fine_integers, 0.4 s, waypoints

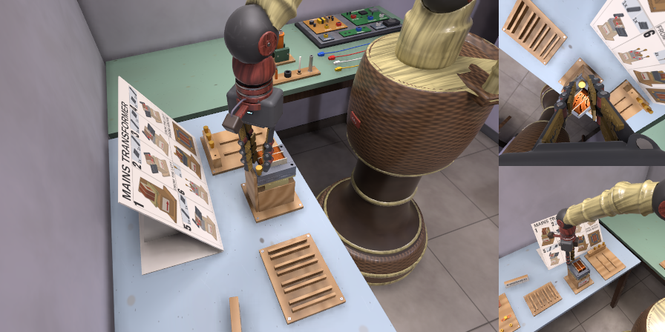R 575 248 190, 0 -1 -100, 78 -62 0, 24. Base. Camera 669 705 680, -11 -67 -73, -97 22 -6
57496,24769,18978,28256,13637,-109,2434,0,0,0

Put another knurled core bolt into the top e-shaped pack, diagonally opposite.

62058,16942,20312,25082,18495,756,2437,9,-5,0
